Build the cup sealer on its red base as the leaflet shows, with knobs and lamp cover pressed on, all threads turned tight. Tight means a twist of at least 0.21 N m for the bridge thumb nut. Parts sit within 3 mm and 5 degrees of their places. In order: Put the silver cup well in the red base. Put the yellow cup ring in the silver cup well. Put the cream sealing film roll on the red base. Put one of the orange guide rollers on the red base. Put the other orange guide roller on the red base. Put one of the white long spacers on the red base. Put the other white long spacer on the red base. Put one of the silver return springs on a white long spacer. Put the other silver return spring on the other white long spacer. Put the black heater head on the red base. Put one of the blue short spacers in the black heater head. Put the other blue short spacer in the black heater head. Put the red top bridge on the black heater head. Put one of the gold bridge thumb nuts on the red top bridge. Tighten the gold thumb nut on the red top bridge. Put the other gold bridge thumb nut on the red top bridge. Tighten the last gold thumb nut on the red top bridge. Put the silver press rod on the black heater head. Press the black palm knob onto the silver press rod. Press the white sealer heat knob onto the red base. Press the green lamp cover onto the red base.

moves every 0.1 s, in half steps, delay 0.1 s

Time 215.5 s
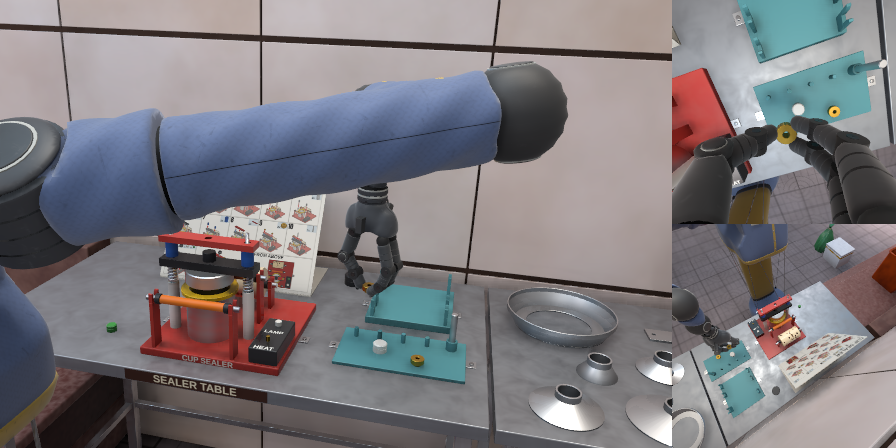C519 R518621529501600501586500450014t500481676i515517678m485518677e552518428

R420446501498464501500
R420446501498464501500
R421446502498466501500
R421446502498466501500e480450529
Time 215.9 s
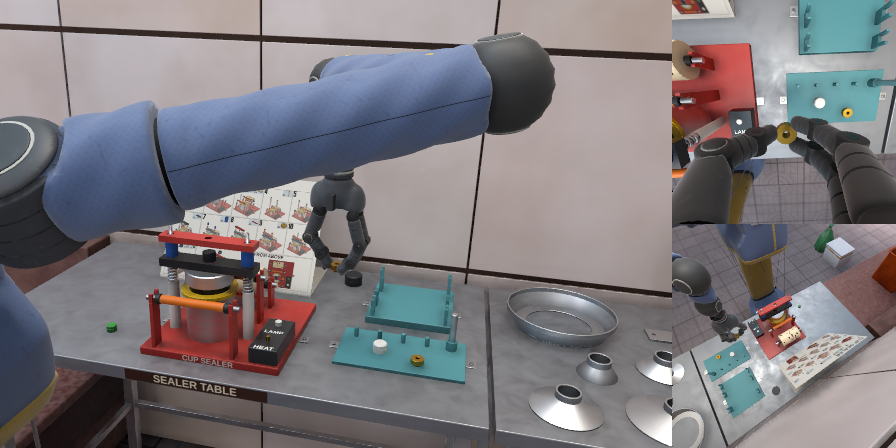C519 R501610529501600501597499475014t500481676i515517678m485518677e549510435

R421448502498466501500e469418526
R420446501500466500500e466414524
R420446501500464500500e469436526
R420452501498464501500e467436526
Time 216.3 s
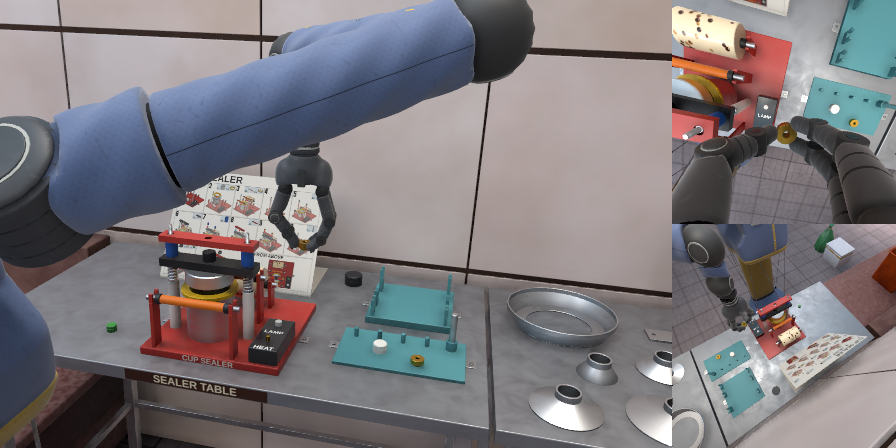C519 R483599529502600501600498501014t500481676i515517678m485518677e541493441

R418456502499466503500e459432526
R411460501499470503500e461444532
R413472500498476501500e466464540
R437496502498486501500e481486533
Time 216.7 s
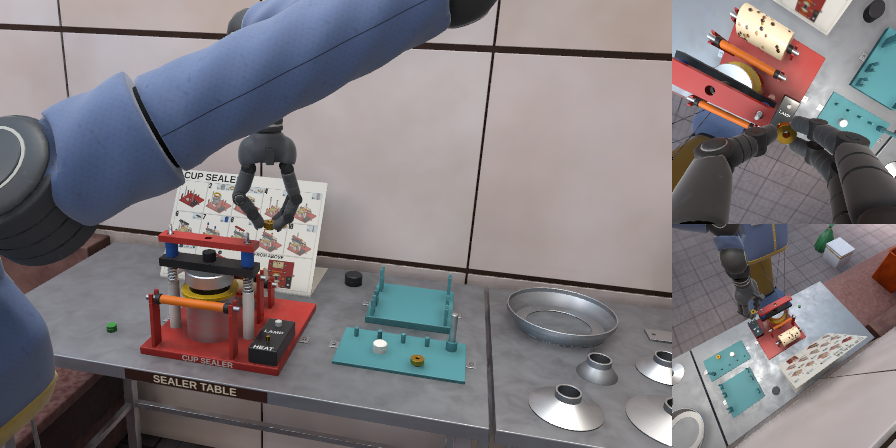C519 R465590529501600501597499526014t500481676i515517678m485518677e531479449

R466514502
R487512499501500502500
hold
hold
